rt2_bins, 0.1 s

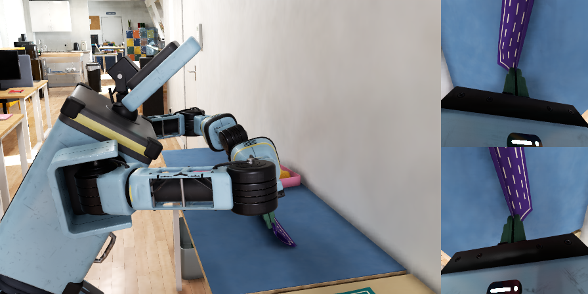R 515 -120 69, 27 -2 -96, 96 -6 27, 2. L 521 81 69, 28 -1 -96, -96 6 -28, 2. Base. Camera 129 -1171 589, 22 94 -26, 97 -23 -1

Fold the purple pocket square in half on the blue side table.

0 120 128 122 129 124 128 248 120 128 122 127 121 128 248 128 128 128
